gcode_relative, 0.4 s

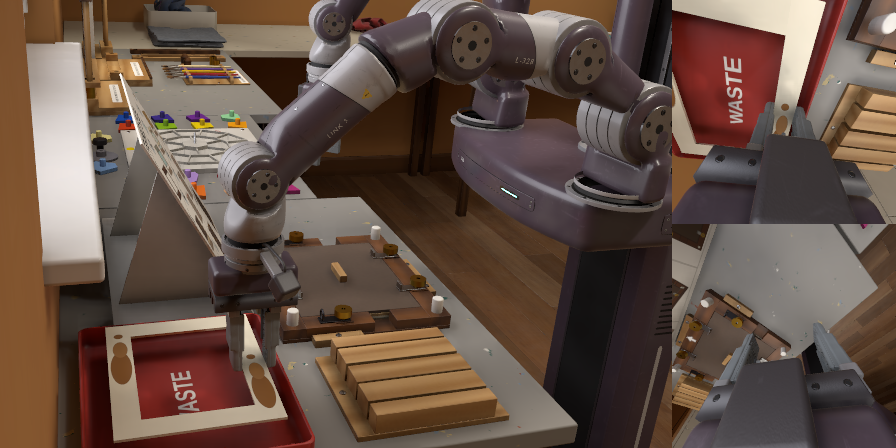R 360 -218 152, 0 1 -100, -64 -77 -1, 80. L 578 258 51, -2 0 -100, -100 0 2, 28. Base. Camera 752 1054 549, -30 -88 -37, -95 29 6

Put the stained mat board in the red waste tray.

T1 G91 G1 X-0.3 Y0.0 Z0.1
T2 G91 G1 X3.1 Y-0.3 Z-28.0 A0.0 B0.0 C0.0 S26.7
